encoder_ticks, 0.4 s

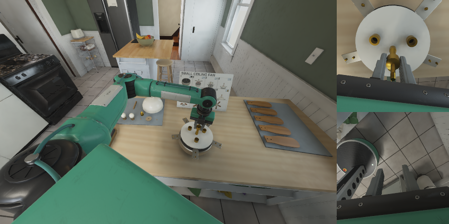R joints 92 122 -79 131 -83 100 10, 241 -563 301, 0 0 -100, -2 -100 0, 38. L joints 82 31 -89 105 82 -88 -96, 541 84 171, 0 0 -100, 17 -98 0, 26. Torso joints 745. Base. Head 30 45. Camera 123 39 679, 61 35 -71, 50 -87 0
3095,3435,1147,3533,1106,3184,2164,38,2976,2398,1031,3244,2982,1046,961,26,745,0,0,2048,2389,2560

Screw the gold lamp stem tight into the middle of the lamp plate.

3096,3435,1149,3532,1108,3186,2164,38,2994,2396,1010,3244,2991,1059,349,0,744,0,0,2048,2388,2560
